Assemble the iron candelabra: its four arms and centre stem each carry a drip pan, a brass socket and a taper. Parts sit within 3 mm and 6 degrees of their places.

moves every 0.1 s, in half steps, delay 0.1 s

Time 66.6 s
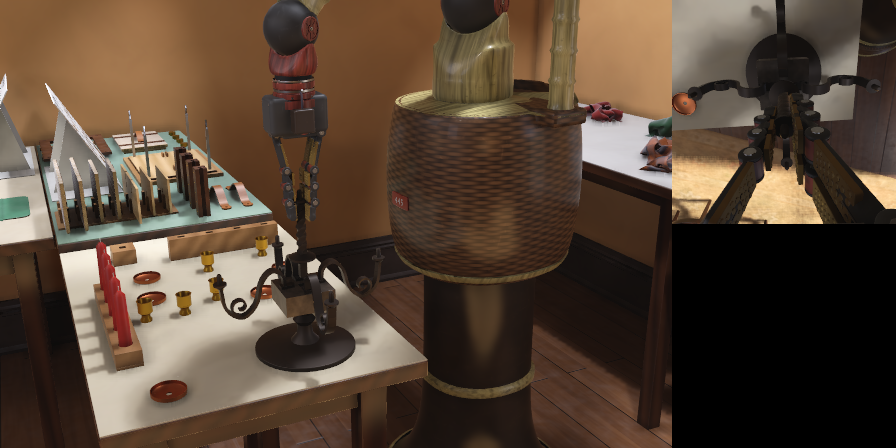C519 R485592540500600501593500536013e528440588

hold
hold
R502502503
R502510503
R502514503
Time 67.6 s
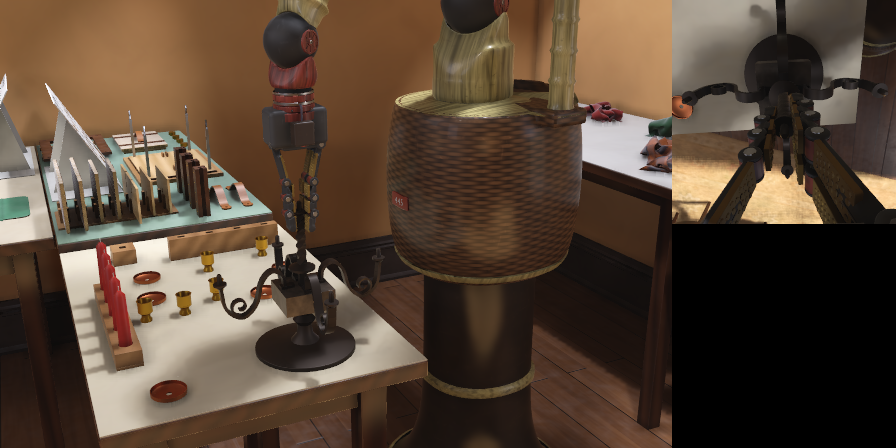C519 R485597540500600501593500536013e526443586

hold
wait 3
R502494503
hold
hold
R502496503
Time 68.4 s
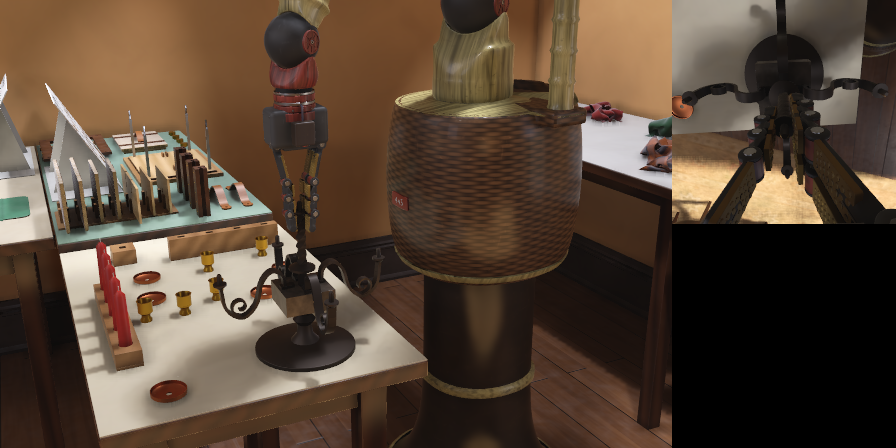C519 R485597541500600501593500536013e526443586

hold
R502500503
R502506503
R502514503
R502520503
R502520503
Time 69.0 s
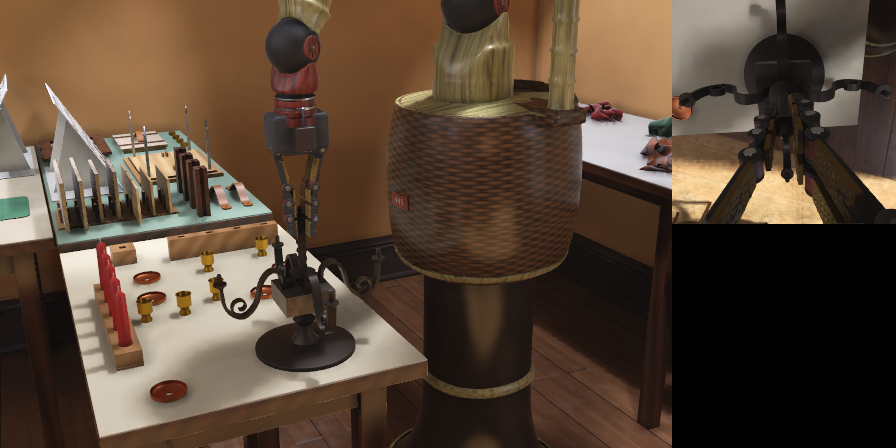C519 R485600541499600501593500536013e526444585

R502512503
R502504503
hold
hold
R502498503500500500526
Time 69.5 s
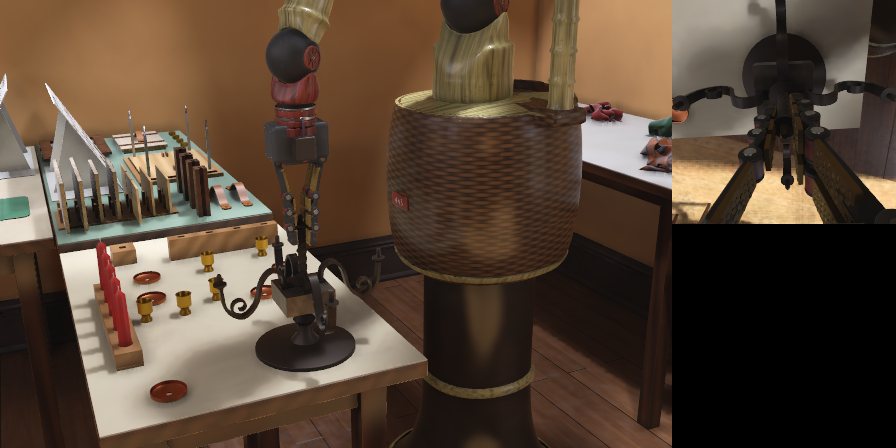C519 R485603541500600501593500536013e524446583

hold
hold
hold
hold
hold
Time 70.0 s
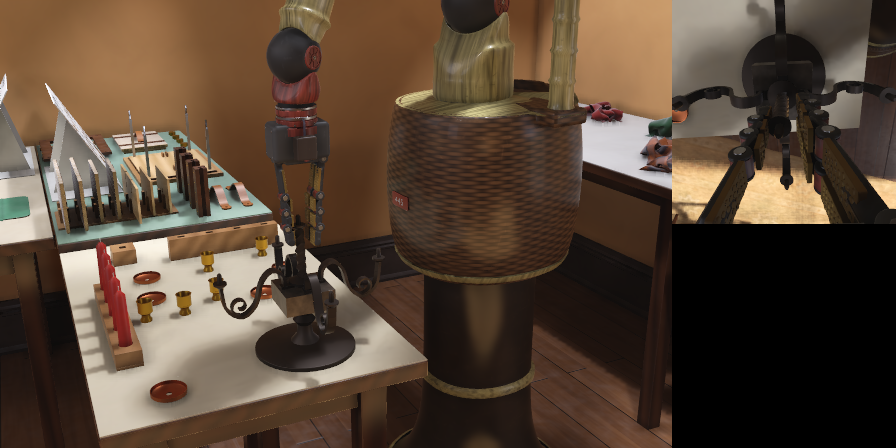C519 R485603541499600501593500536030e524446583

hold
hold
hold
hold
R501482504
R499464503
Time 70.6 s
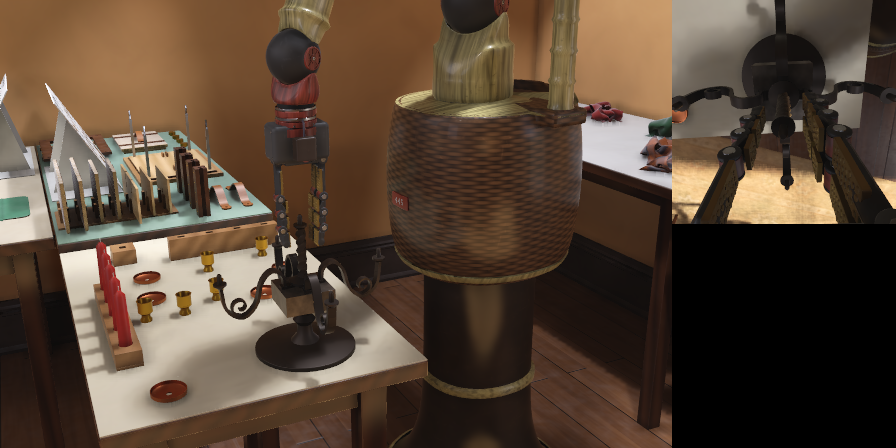C519 R485603541500600501593500536039e524446583

R501438502
R502426503
R499430513
R496452527499500498536
R490482557
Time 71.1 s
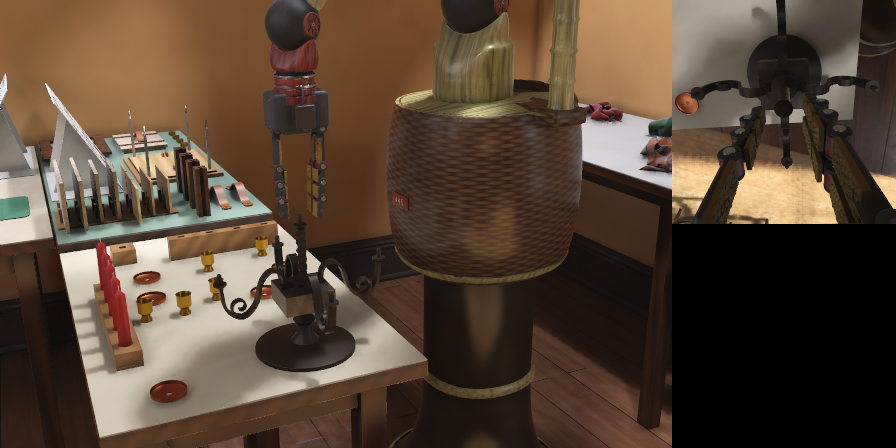C519 R485589541499600500593501536039e529438590

R485504585
R484524605
R485534609
R486542611
R486548608
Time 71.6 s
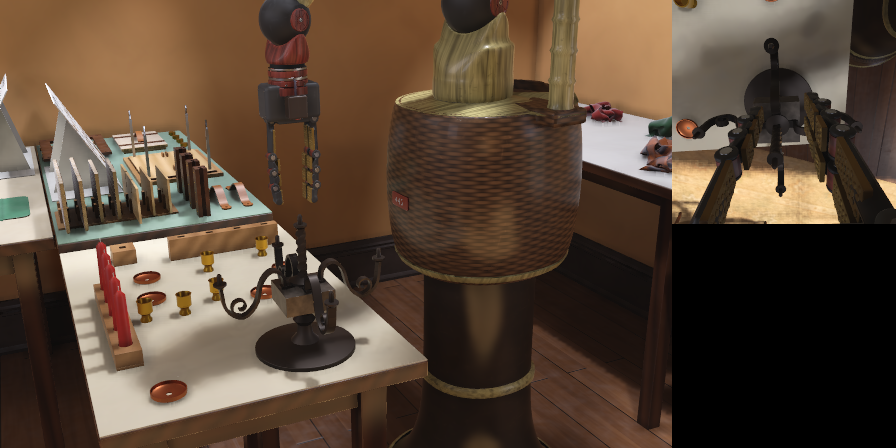C519 R482592562500600499593500536046e527436600

R485552607
R484556605
R485558602
R486562601
R487564598
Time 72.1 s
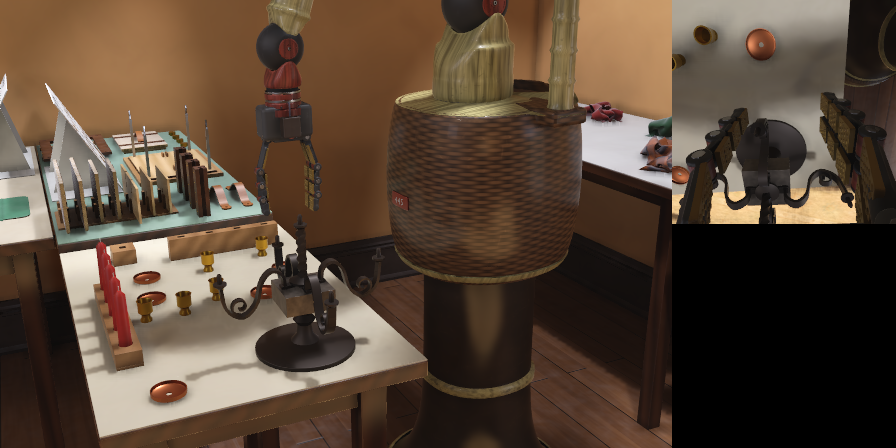C519 R478606588501600499593500536075e517441608

R486568597
R486572594
R487576591
R489578587
R488578583
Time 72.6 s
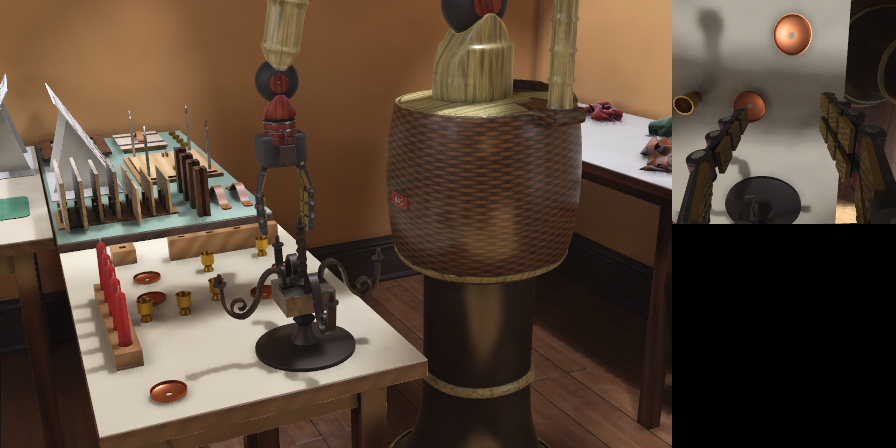C519 R474624611501600499593499536075e502454619

R489572570
R494562555
R496542537
R500526522
R500510510
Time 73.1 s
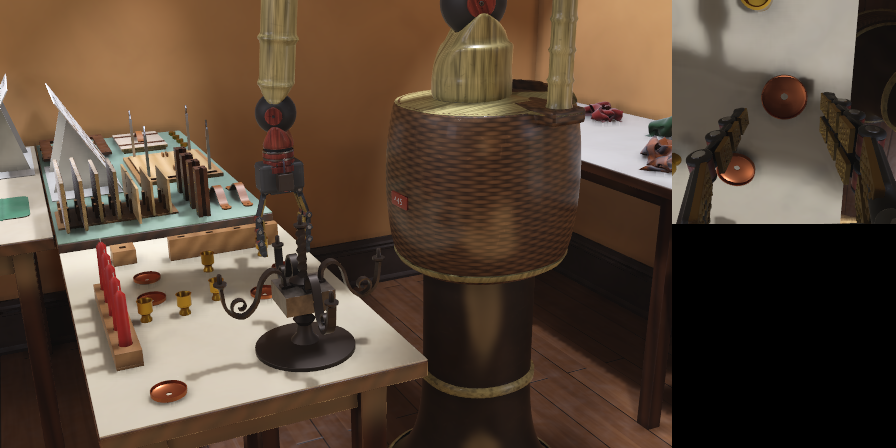C519 R472641627501600499593499536075e491469629

hold
hold
hold
hold
R502498499
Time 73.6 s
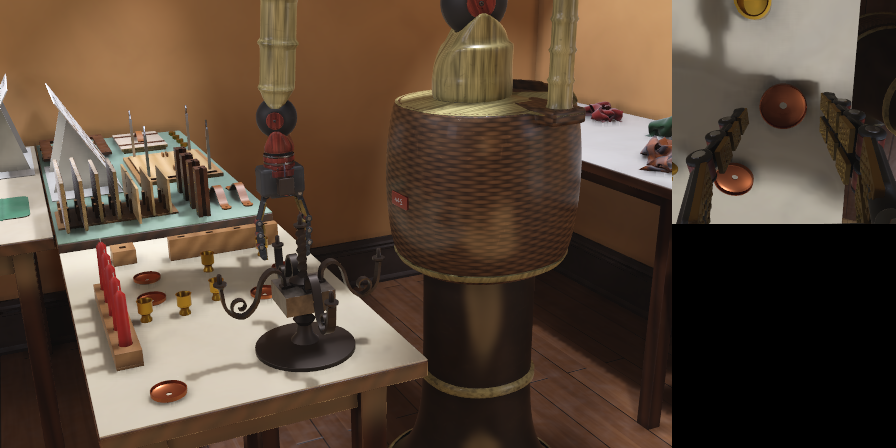C519 R472642629500600500593500536075e490470630

R502498496
hold
R502498499
hold
hold
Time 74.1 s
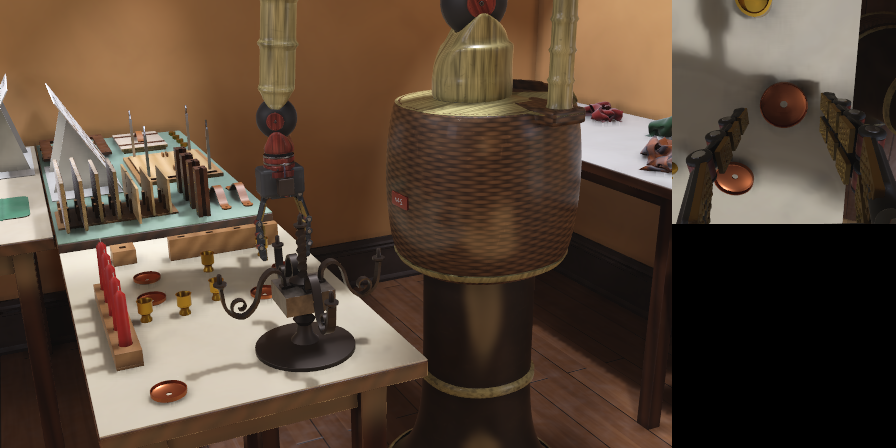C519 R472643628500600500593500536075e490471630

R503504501
R502514499
R502522499
R500524500500500500460
R503520501500500500460
R503512501501500502460
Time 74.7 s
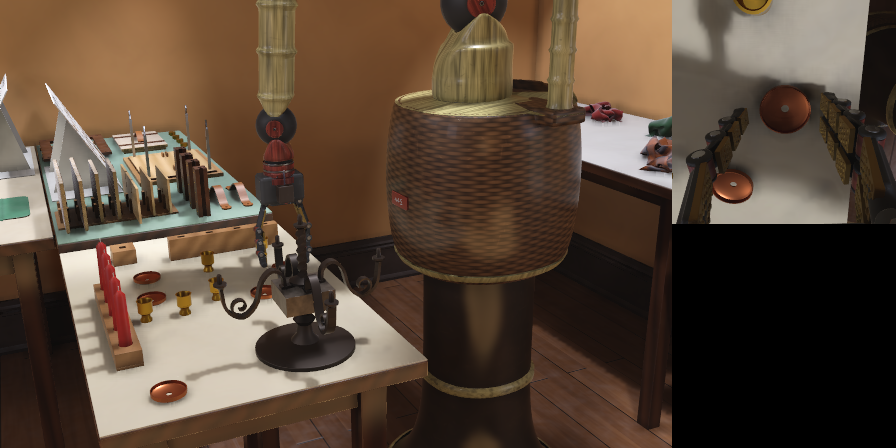C519 R471647628501600500593500536075e488475629

R503504501
R503500501500500500460
R500496500500500500460
R500496500500500500460
R503496501500500500490
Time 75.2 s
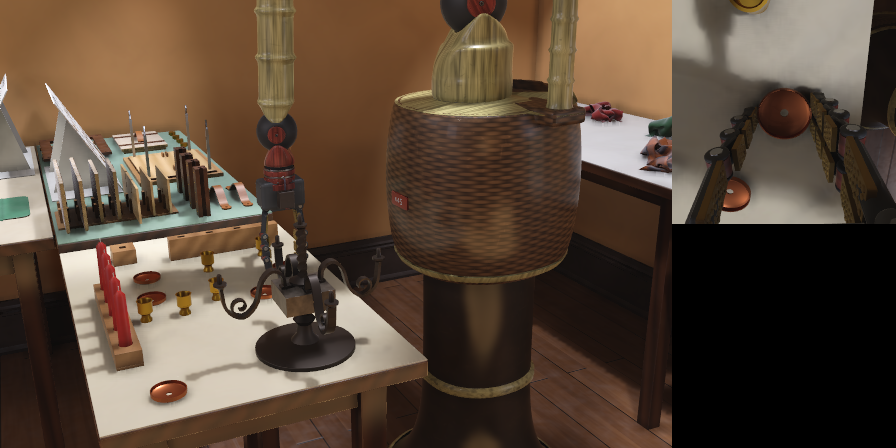C519 R472649628501600500593499536055e487477629

R503496501500500500490
R503496501500500500490
hold
hold
hold
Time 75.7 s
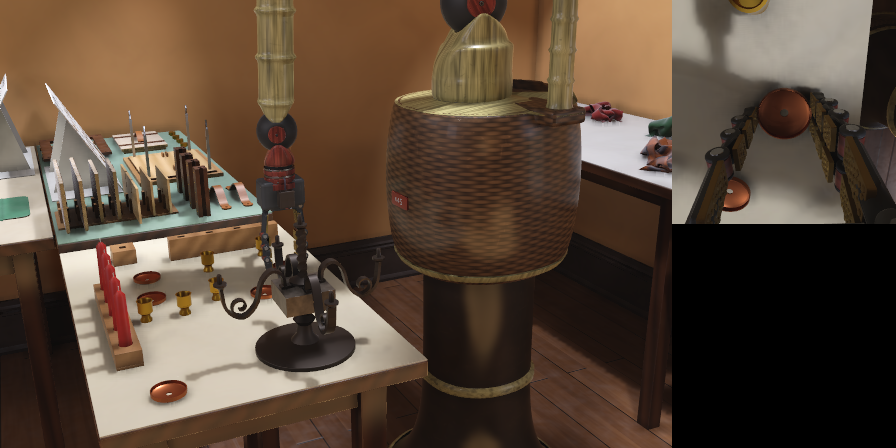C519 R472649628501600500593499536054e487476629

hold
R503484498
R506466491
R517446472
R533434449
R544428429
R550428420
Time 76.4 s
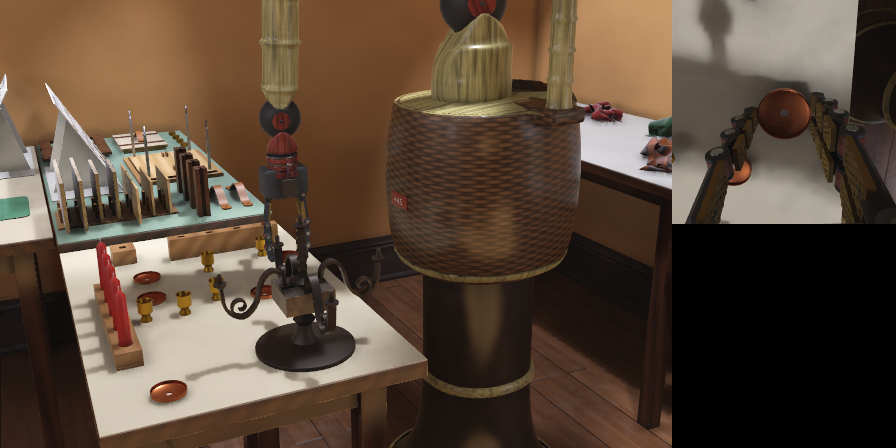C519 R474640623500600500593500536054e492468625

R554432415
R554436413
R553438411
R555440410
R555442410
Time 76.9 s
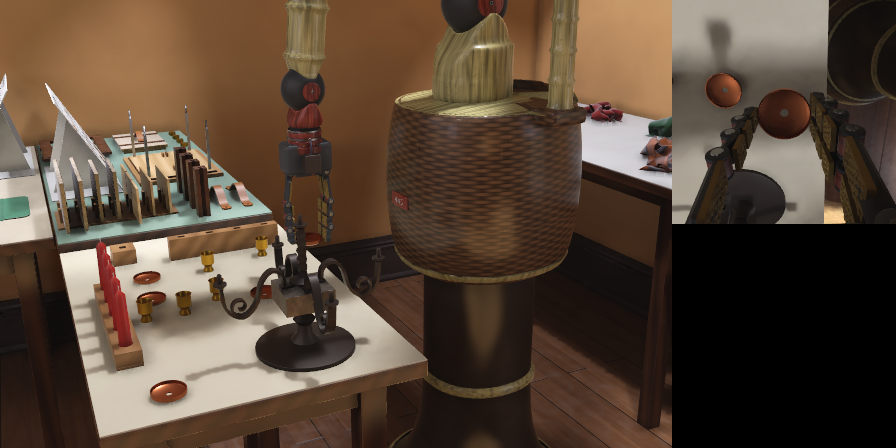C519 R487623602500600501593500536054e508452609

R558446410
R556448409
R558450407
R557452406
R558456407
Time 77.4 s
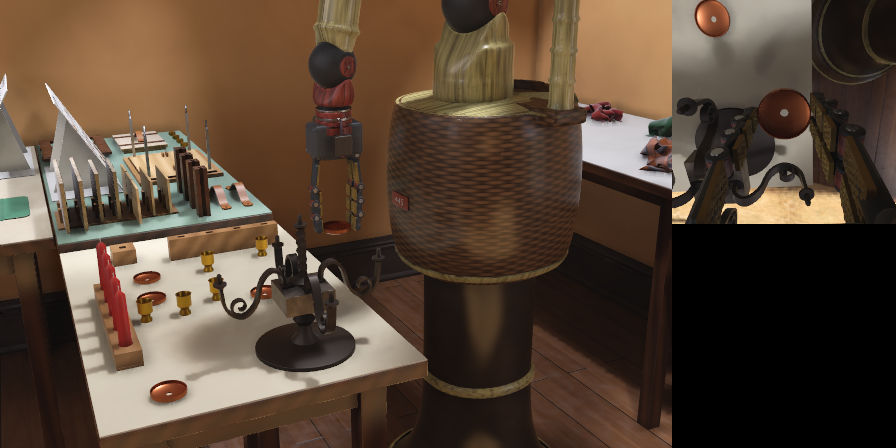C519 R501610578499600501593500536054e526441598

R559462405
R557468406
R551480415
R544492429
R531502453
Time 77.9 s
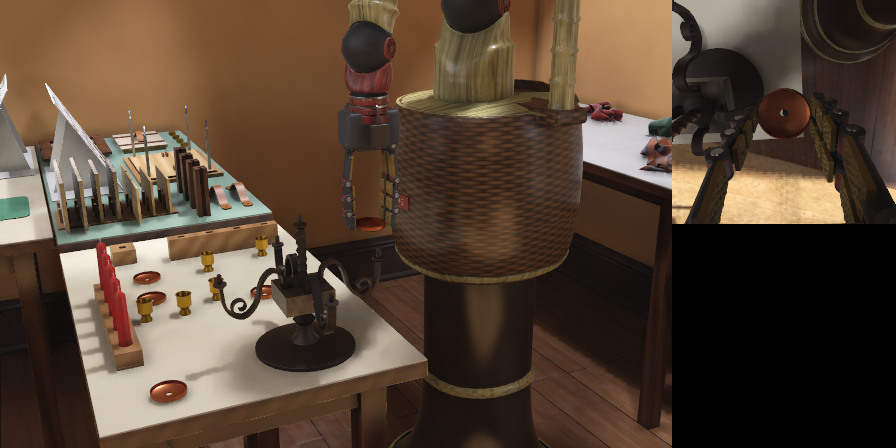C519 R515602554499600501593500536054e540437590

R520506472
R509504489
hold
hold
hold
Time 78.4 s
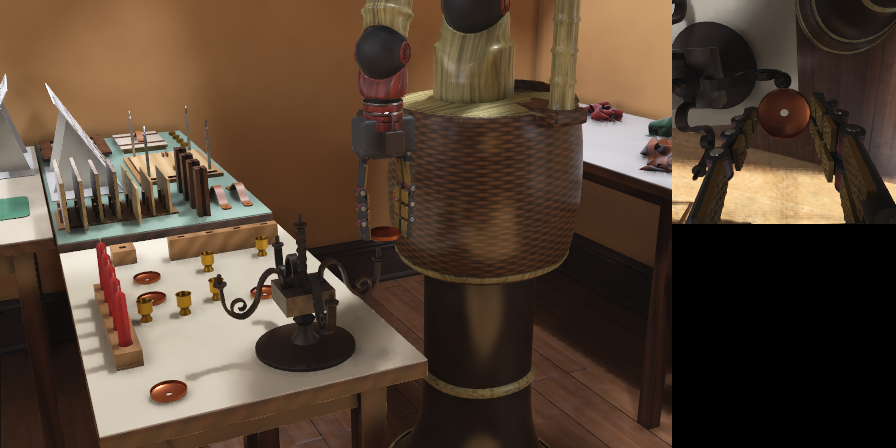C519 R519603547500600501593500536054e542439585

hold
hold
R499496503
hold
R501496504
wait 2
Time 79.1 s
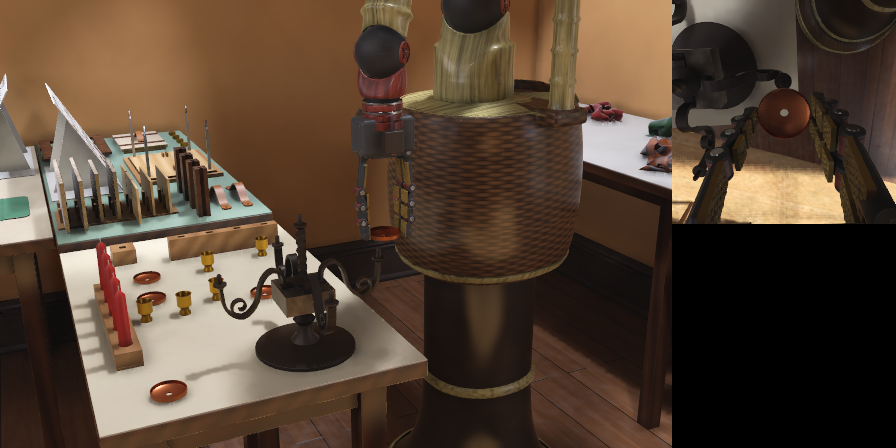C519 R519603547500600501593499536054e541439585

R498504511
R495512521
R491522530
R490526531
R492526524
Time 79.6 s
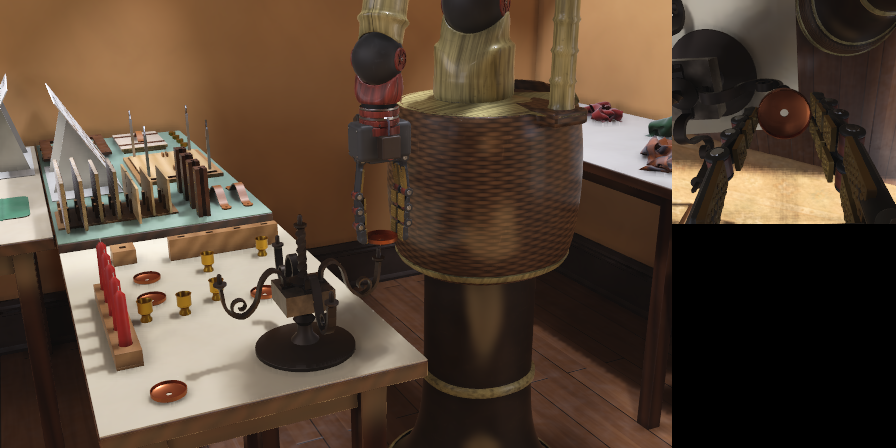C519 R518606551501600501593499536054e540440585

R497522509
R499518503
R501516502
R501514502
R499512503
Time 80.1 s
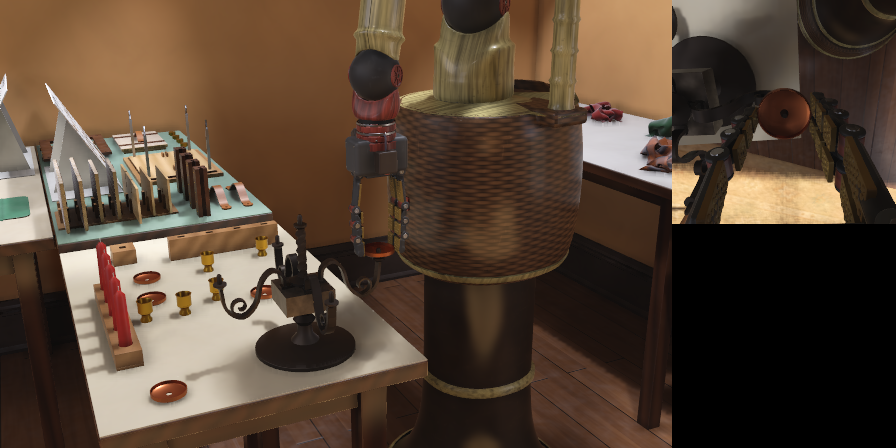C519 R517613553500600501593499536054e536445583

R499506503498500501500
hold
hold
R501498502500500500512
hold
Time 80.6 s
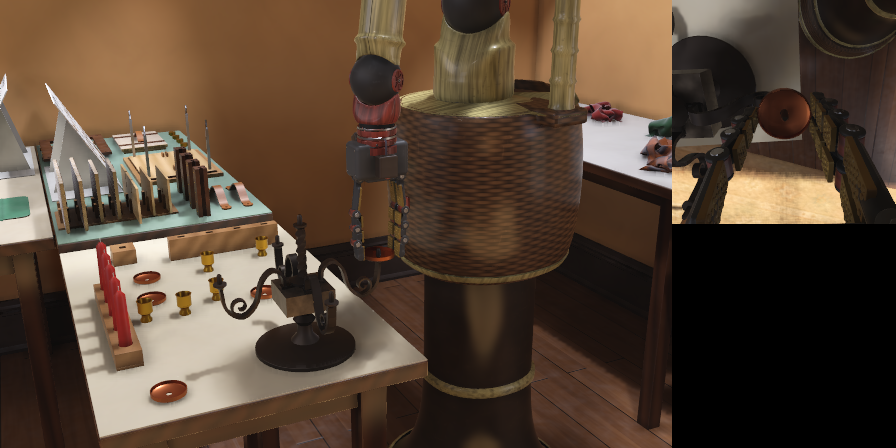C519 R517614553500600500593500536054e536446582

hold
hold
hold
R499496503
hold
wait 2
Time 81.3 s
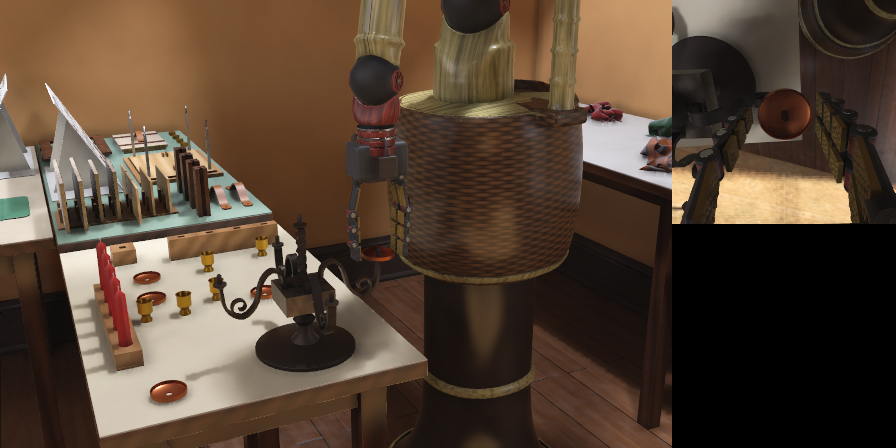C519 R517614553500600500593500536066e536446582

R501482502
R499466503500500500509
R489446512
R475436527
R450440544
R428454561
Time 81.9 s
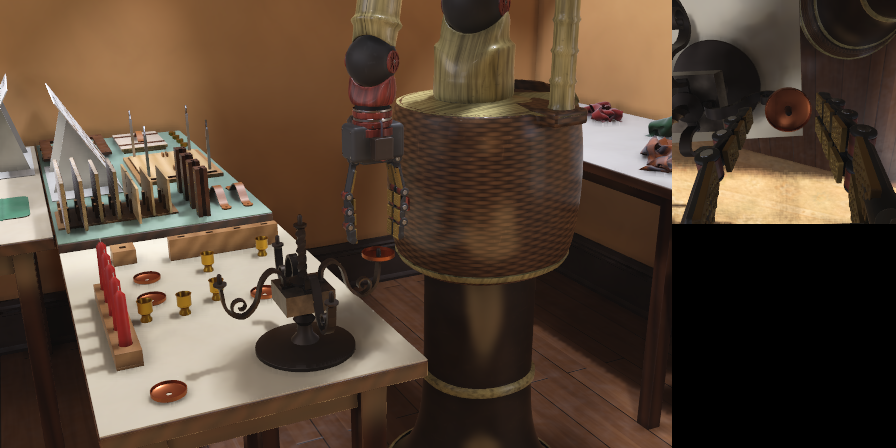C519 R514605555500600500593500536066e538440588

R415472574
R411486575
R411500575
R412512574
R413524576
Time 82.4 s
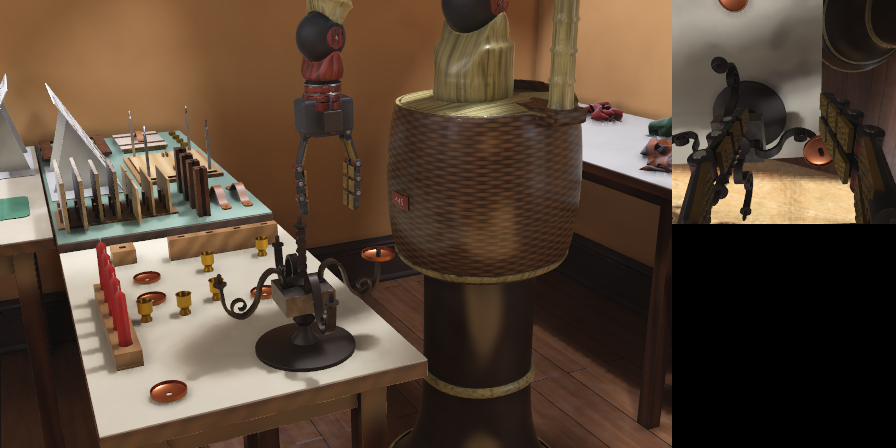C519 R494599571501600499593499536075e529436601

R417536573
R422550570
R427562564
R437578557
R446590549
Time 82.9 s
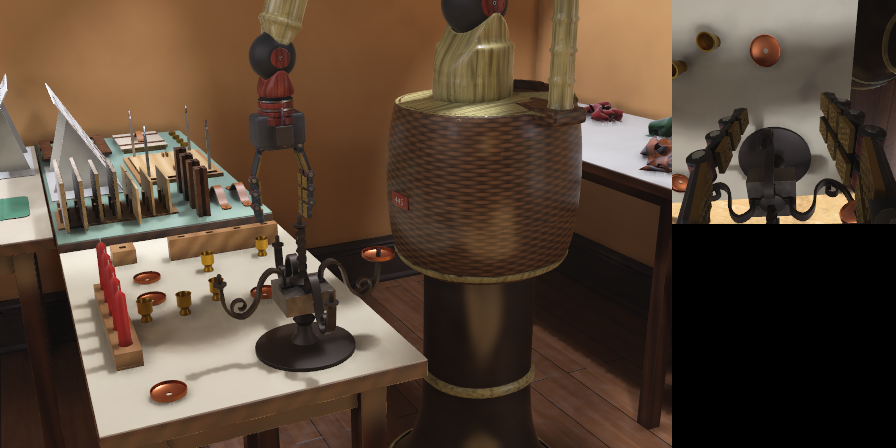C519 R473609588501600499593499536075e512445607

R461600539
R472602526
R487594516
R497578509
R501554504
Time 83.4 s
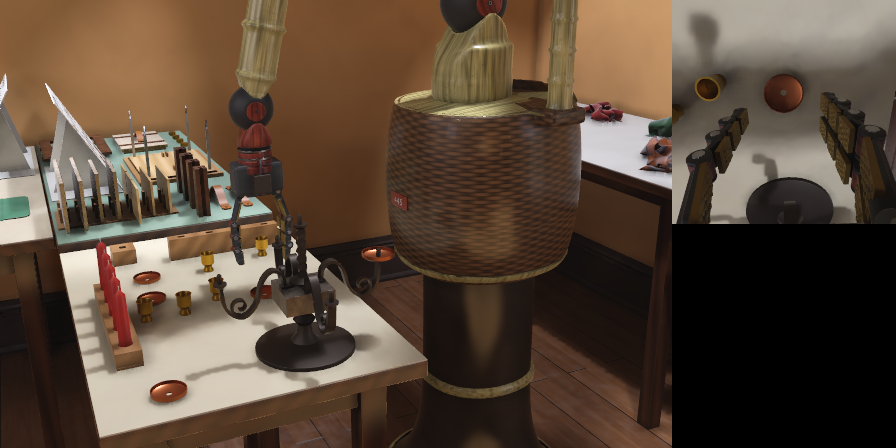C519 R463634596501600500593499536075e494465608

R503534501
R503514501
hold
hold
R501506502
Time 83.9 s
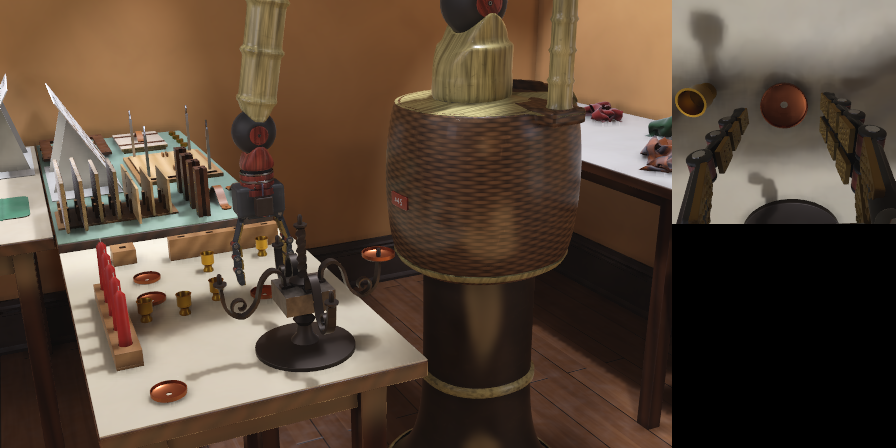C519 R463642597500600500593499536075e490473606

R501516502
R501524502
R500522500500500500460
R501518502500500500460
R501512502500500500460
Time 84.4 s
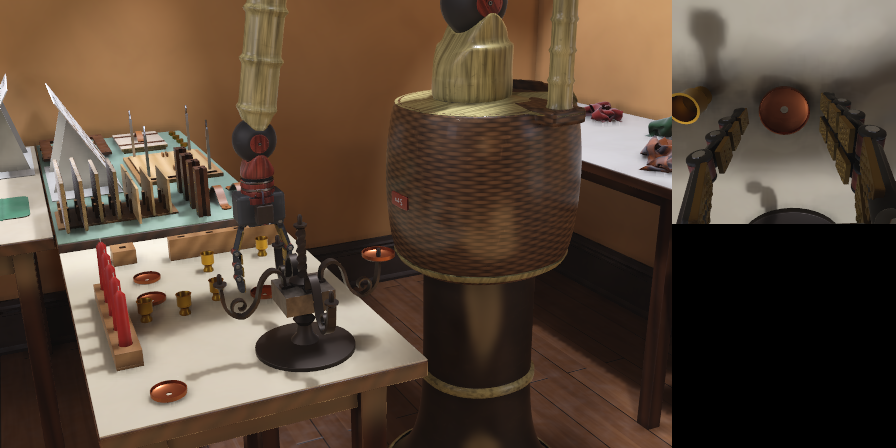C519 R463647597501600500593499536075e489477605

R501506502
hold
R500496500498500501460
R501496502498500501460
R501496502500500500460
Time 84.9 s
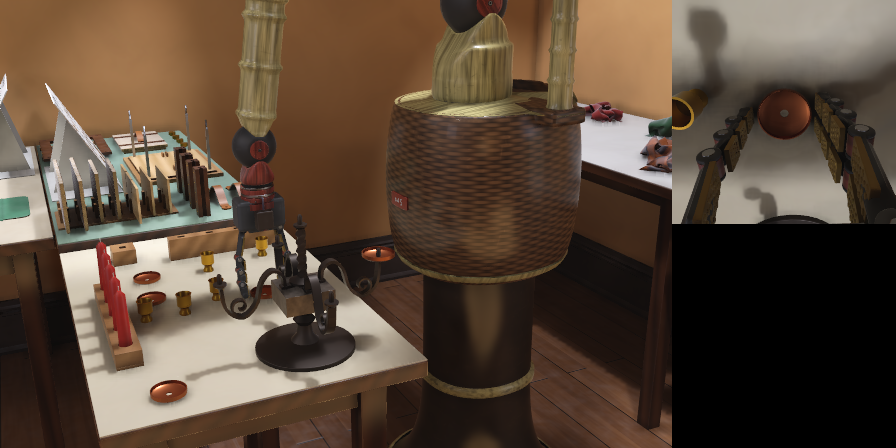C519 R463649596501600500593499536060e488479605

R501498502500500500490
R501498502500500500490
R501498502500500500490
hold
hold
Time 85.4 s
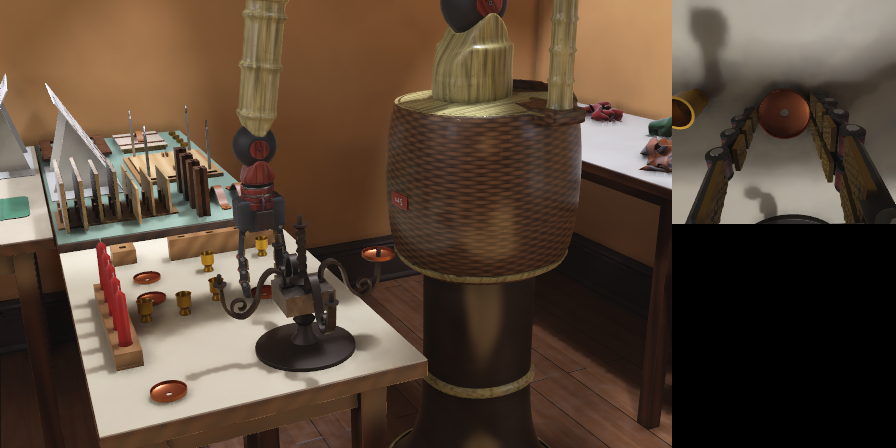C519 R463649597500600500593500536054e488478605

R501484502
R503468501
R502438499
R503414498
R503394493
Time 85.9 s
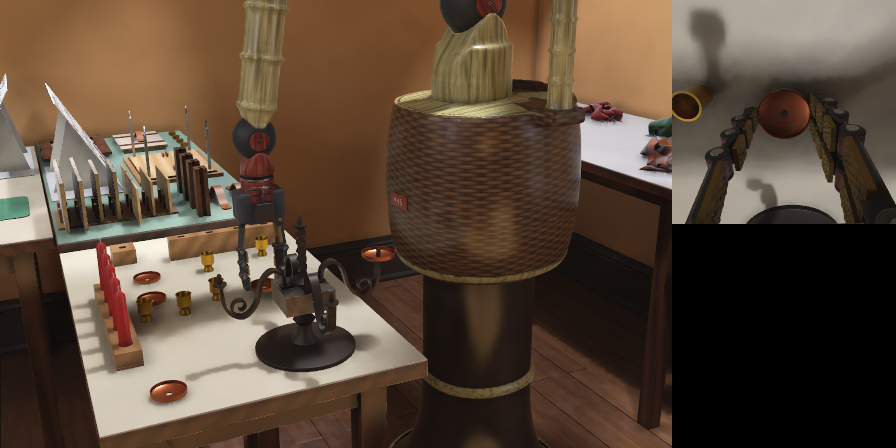C519 R463643596500600500593500536054e490473606

R507390488
R510390479
R514392471
R520400458
R524410443
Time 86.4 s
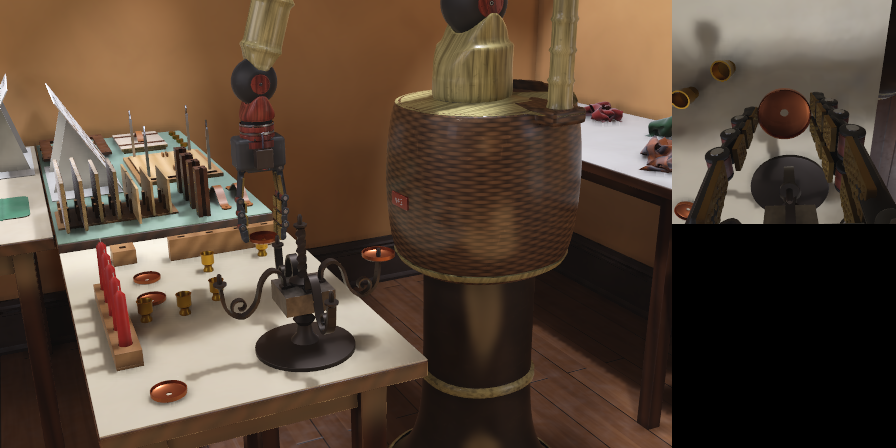C519 R465617592500600500593500536054e504451608

R530432427
R535454416
R534480422
R527494433
R520504455
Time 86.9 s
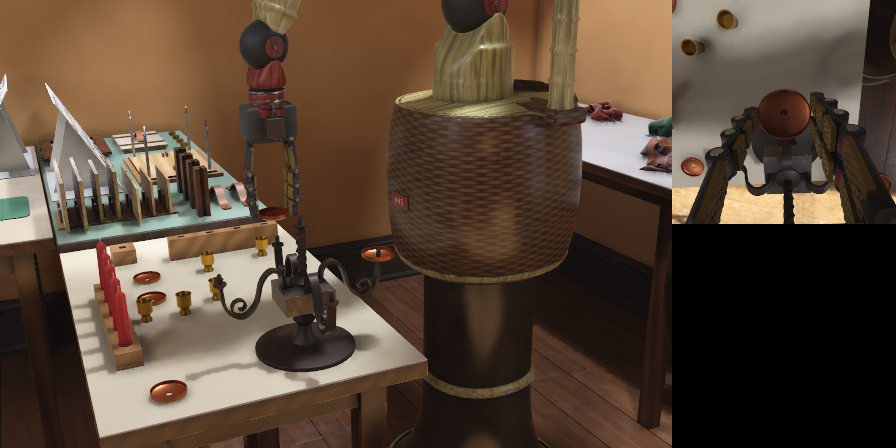C519 R472602574500600501593500536054e517442601

R514504474
hold
R503498501498500501500
R501496502
hold
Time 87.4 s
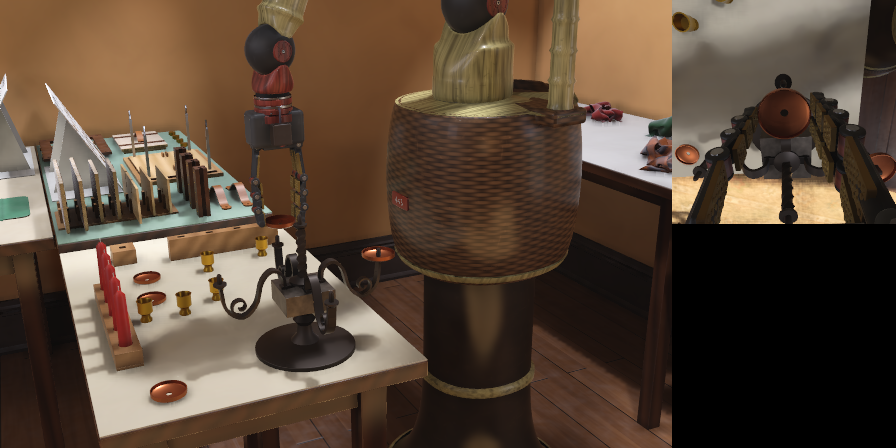C519 R475603567500600500593500536054e518443598

R501498502
R497506509
R493512519
R490520528
R490526531
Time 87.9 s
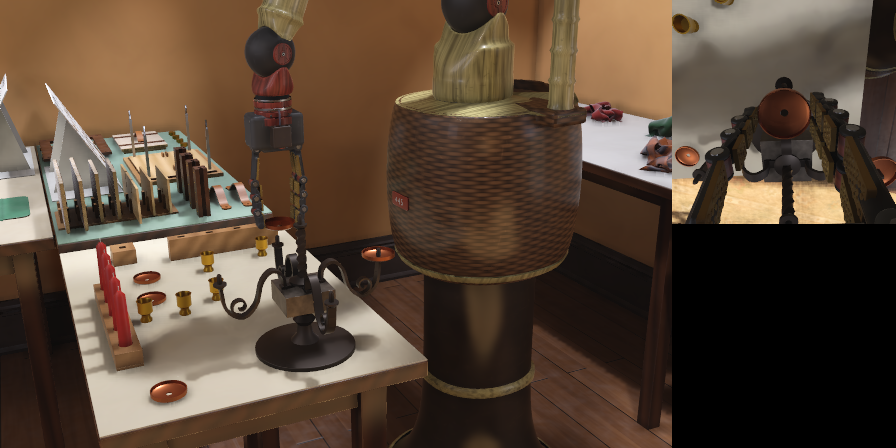C519 R474604568500600500593500536054e517444598

R494526523
R498520511
R502518503
R503516501
R503514501
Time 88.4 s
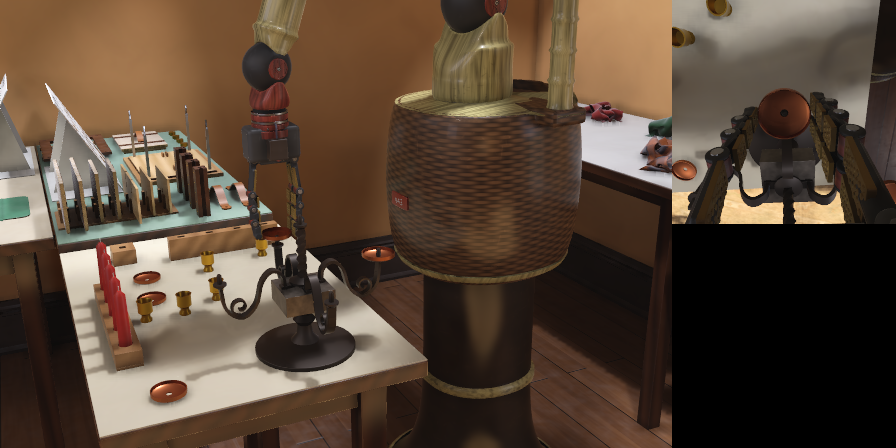C519 R473611573500600500593500536054e512448598

R500510500
R501506502
hold
hold
R501500502500500500512
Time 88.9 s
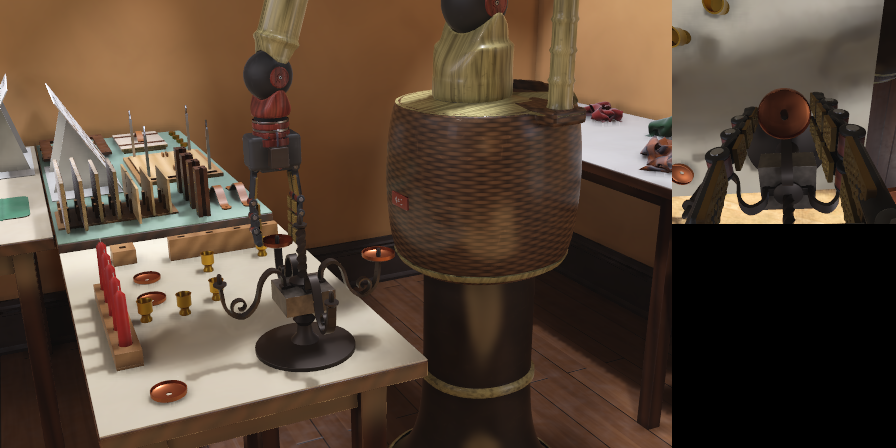C519 R473614572500600500593500536054e511450597

hold
hold
hold
hold
hold
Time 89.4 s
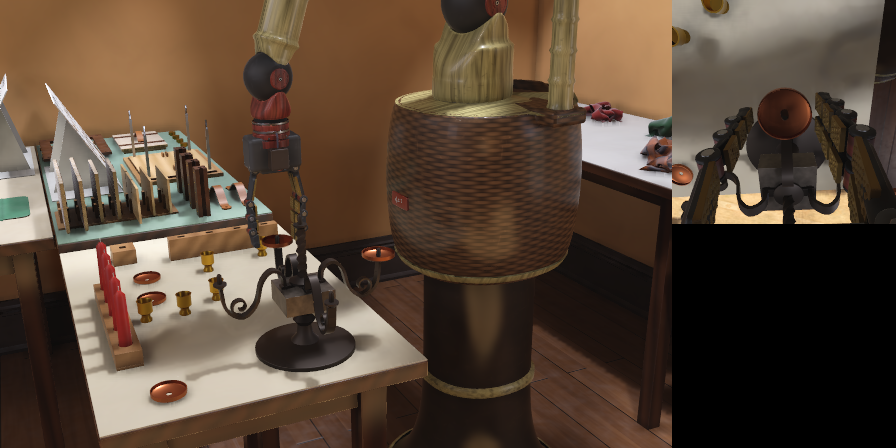C519 R473614572500600500593500536066e511450596

hold
hold
R501482502
R498468504500500500509
R483454514
R464456529
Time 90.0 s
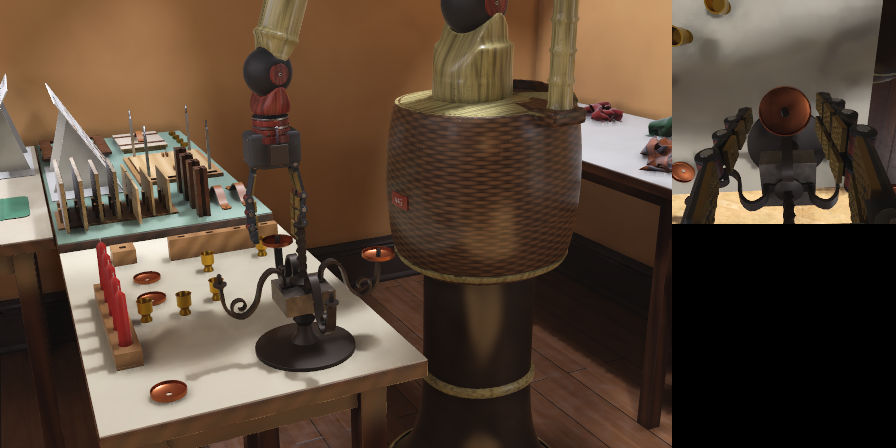C519 R473611572500600500593500536066e512448597

R435470544
R416492557
R405510562
R407520563
R409526562
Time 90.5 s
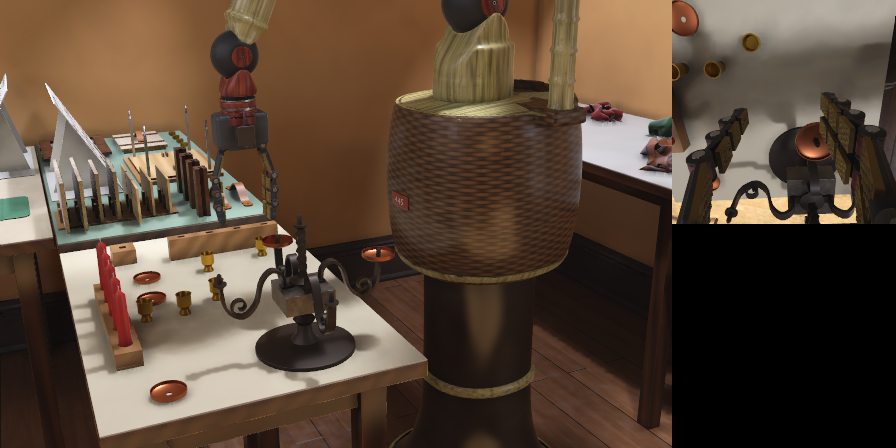C519 R456607583501600500593500536075e506448606

R411530561
R413538561
R413542561
R414546558
R414550556
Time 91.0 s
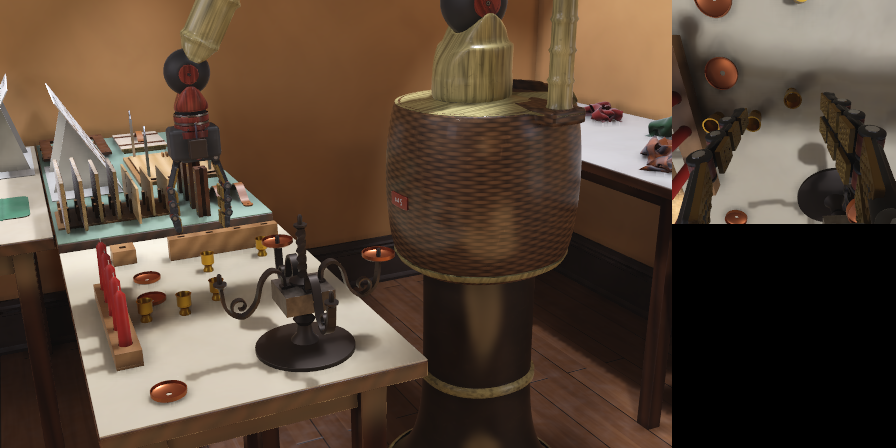C519 R433616598501600500593499536075e490460614

R419554555
R421556554
R424562552
R428564547
R440560540
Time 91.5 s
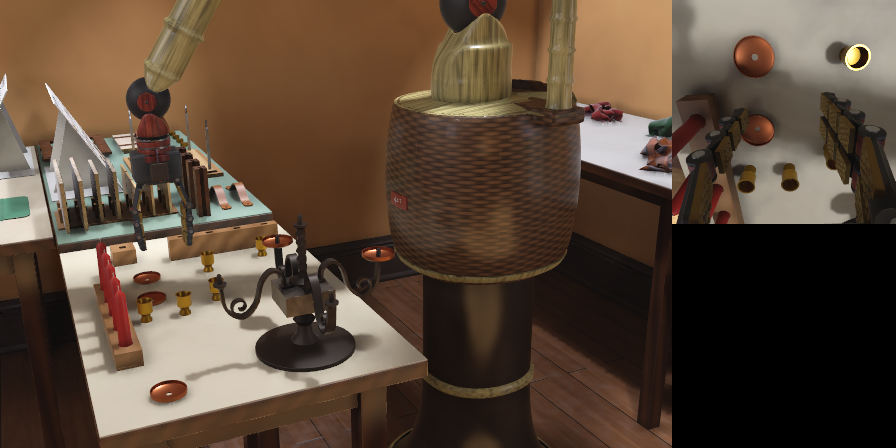C519 R412630612501600500593499536075e476478622

R453548530
R470534520
R482520510
R495508503
hold
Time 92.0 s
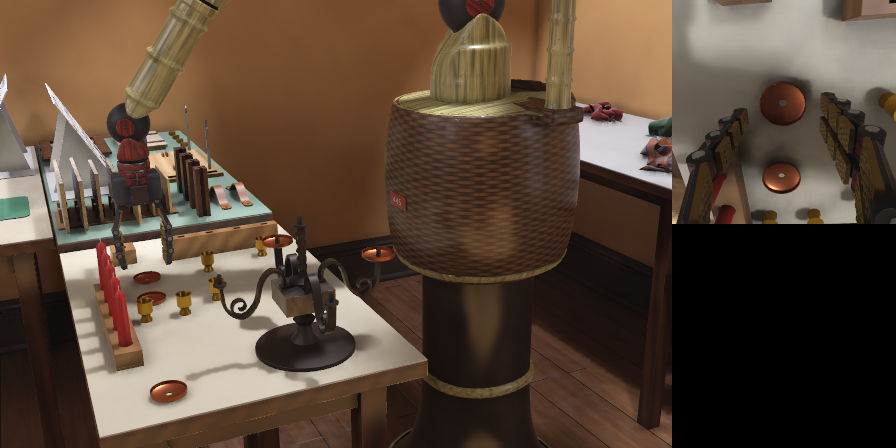C519 R400642620501600500593499536075e469493626

hold
hold
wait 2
R502496496
hold
R503496498
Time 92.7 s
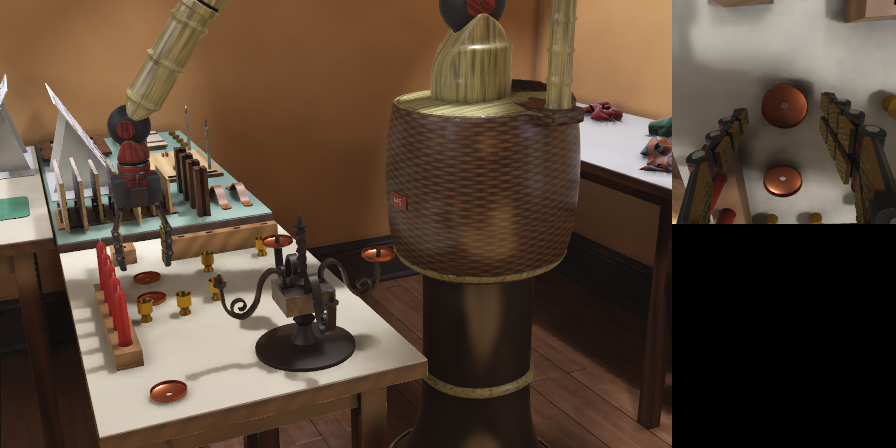C519 R400642620500600500593500536075e469493626

hold
hold
R504504499
R504512499
R504522499
R502522499500500500460
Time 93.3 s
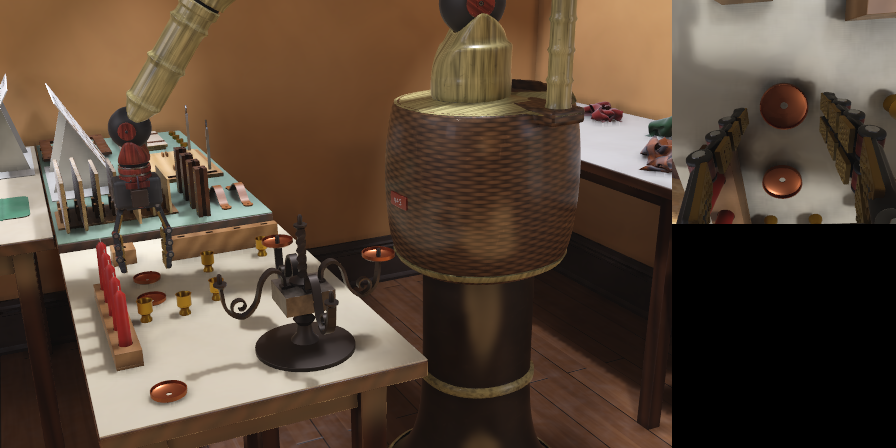C519 R400644620500600500593500536075e469495626

R504520499500500500460
R502510499500500500460
R504504499
hold
R502496499501500502460
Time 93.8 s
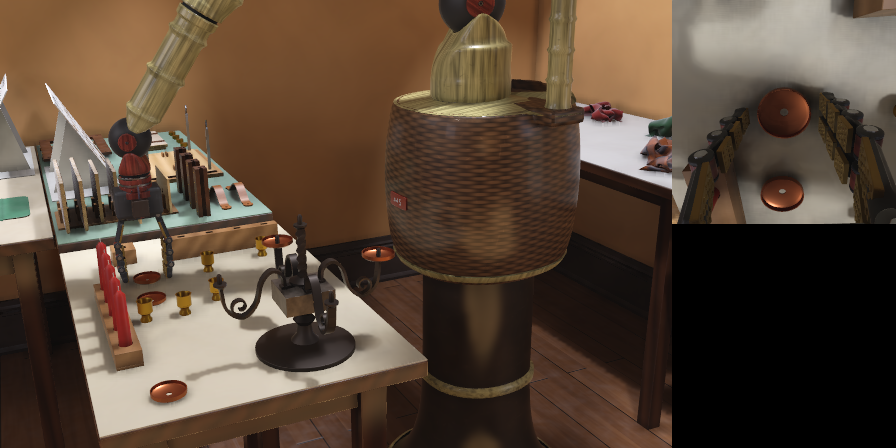C519 R400649620501600500593499536070e467499625

R502496499501500502460
R502496499500500500460
R503496501500500500490
R503496501500500500490
R504496499500500500490
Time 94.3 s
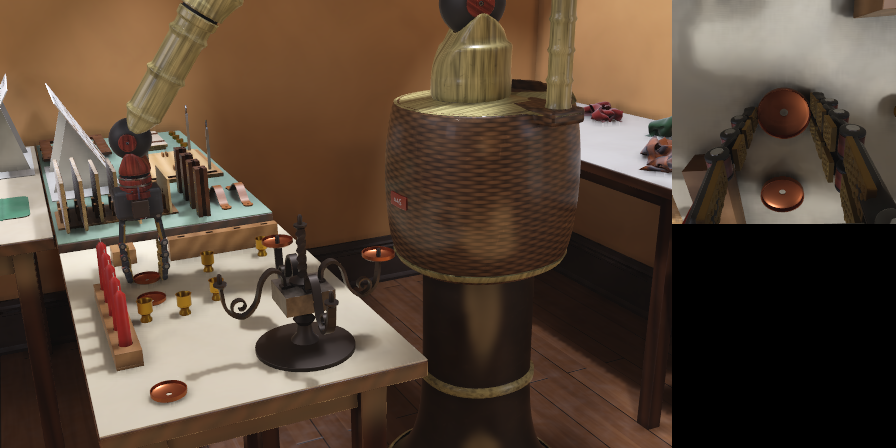C519 R400649620500600501593499536054e468499625

hold
hold
R503484498
R507468493
R521446478
R542434462
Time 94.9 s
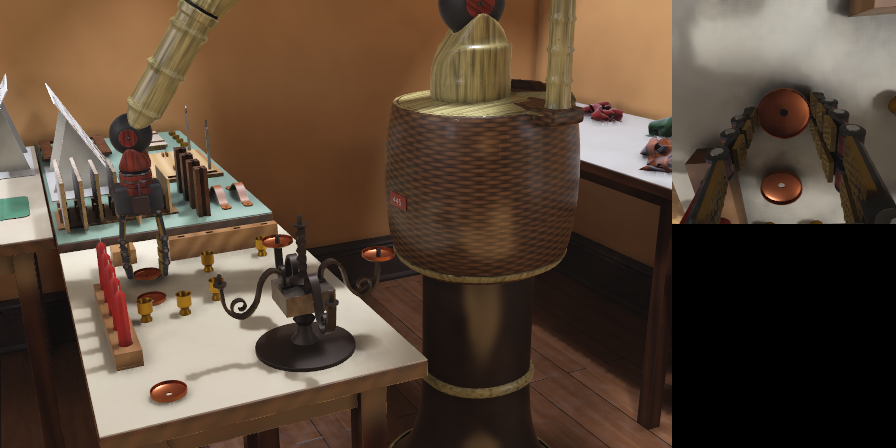C519 R401645619500600500593500536054e468496625

R556426447
R565424439
R569426434
R569430434
R570432433
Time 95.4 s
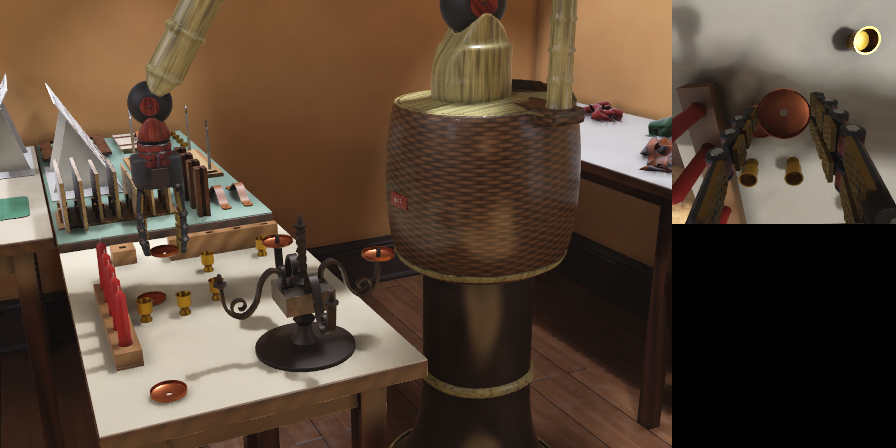C519 R416628604499600501593500536054e478477617

R572432432
R572434432
R572436432
R574436431
R575438430
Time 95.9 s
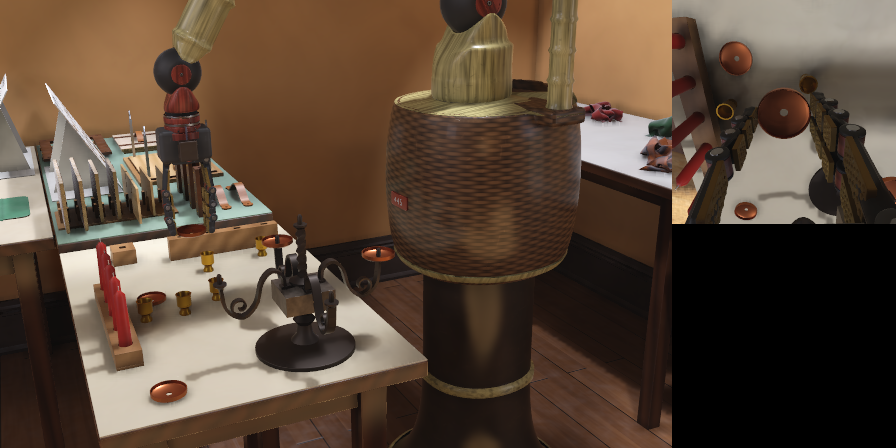C519 R434612587499600501593500536054e492460608

R575440430
R574442431
R574442431
R575444430
R577446428
